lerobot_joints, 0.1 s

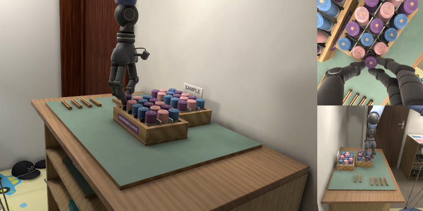R joints 109 18 -123 117 -61 4 -42, 631 -30 109, 1 -4 -100, -69 -73 3, 16, tips 0 -23 176, 15 26 178, -15 5 176. Torso joints 716. Base. Camera 479 -918 339, 29 92 -28, 96 -28 8
{"j1.pos": 109.3, "j2.pos": 17.9, "j3.pos": -122.9, "j4.pos": 117.0, "j5.pos": -61.1, "j6.pos": 4.5, "j7.pos": -41.8, "grip.pos": 10, "thumb_x.pos": 0.0, "thumb_y.pos": -22.9, "thumb_z.pos": 175.9, "index_x.pos": 15.2, "index_y.pos": 25.7, "index_z.pos": 177.9, "middle_x.pos": -15.2, "middle_y.pos": 5.3, "middle_z.pos": 176.3, "t1.pos": 716.5, "forward.pos": 0.0, "left.pos": 0.0, "turn_left.pos": 0.0}

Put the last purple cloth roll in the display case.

{"j1.pos": 108.7, "j2.pos": 17.9, "j3.pos": -123.1, "j4.pos": 116.8, "j5.pos": -60.9, "j6.pos": 3.8, "j7.pos": -41.9, "grip.pos": 1, "thumb_x.pos": 0.0, "thumb_y.pos": -16.1, "thumb_z.pos": 173.7, "index_x.pos": 15.2, "index_y.pos": 14.8, "index_z.pos": 174.9, "middle_x.pos": -15.2, "middle_y.pos": 4.4, "middle_z.pos": 175.4, "t1.pos": 716.5, "forward.pos": 0.0, "left.pos": 0.0, "turn_left.pos": 0.0}
